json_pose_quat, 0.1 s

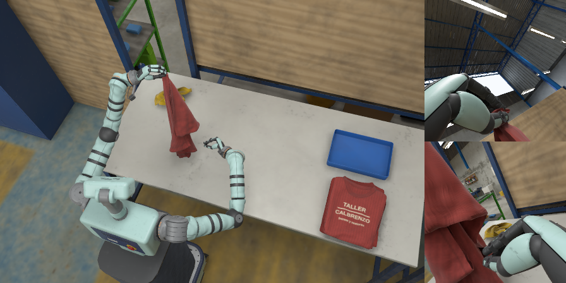R 529 -177 1155, -20 92 -33, 98 21 0, 0, tips 11 32 104, 19 44 106, 4 44 105. L 556 -31 1636, 43 -82 -37, -17 33 -93, 0, tips 15 -34 103, 17 -48 105, 4 -46 104. Base. Camera -344 -700 2877, 45 25 -86, 34 -94 -9
{"right": {"position": [0.529, -0.177, 1.155], "rotation": [0.452, -0.513, -0.634, -0.362], "gripper": 0.000, "thumb": [0.011, 0.032, 0.104], "index": [0.019, 0.044, 0.106], "middle": [0.004, 0.044, 0.105]}, "left": {"position": [0.556, -0.031, 1.636], "rotation": [0.135, -0.197, 0.804, -0.544], "gripper": 0.000, "thumb": [0.015, -0.034, 0.103], "index": [0.017, -0.048, 0.105], "middle": [0.004, -0.046, 0.104]}, "base": [0.000, 0.000, 0.000]}

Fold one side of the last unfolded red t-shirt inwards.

{"right": {"position": [0.533, -0.168, 1.147], "rotation": [0.465, -0.495, -0.643, -0.355], "gripper": 0.010, "thumb": [0.012, 0.026, 0.104], "index": [0.019, 0.054, 0.106], "middle": [0.004, 0.050, 0.105]}, "left": {"position": [0.556, -0.030, 1.637], "thumb": [0.014, -0.046, 0.099], "index": [0.017, -0.037, 0.101], "middle": [0.003, -0.044, 0.103]}}
